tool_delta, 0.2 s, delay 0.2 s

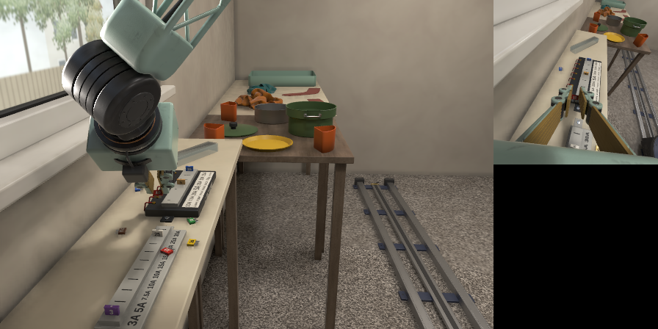R -179 294 749, -5 66 75, 100 2 6, 18. Camera 376, 0 33 95, 100 1 0

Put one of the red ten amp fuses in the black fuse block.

R513521537486518507494
